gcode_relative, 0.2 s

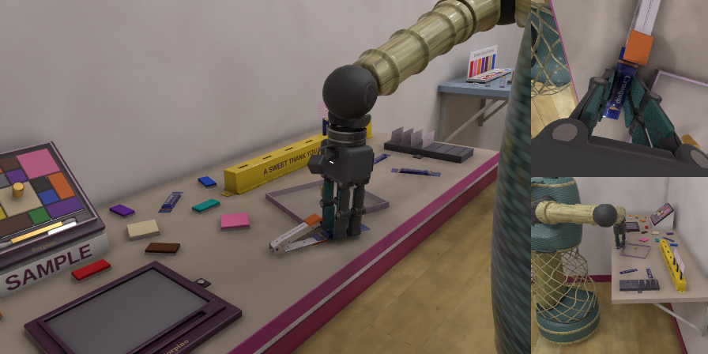R 461 115 22, 0 6 -100, 100 3 0, 26. Base. Camera -159 508 388, 87 -35 -35, -39 -92 -5

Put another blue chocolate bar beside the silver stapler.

G91 G1 X-0.2 Y-0.1 Z0.0 A0.0 B0.0 C0.0 S37.9
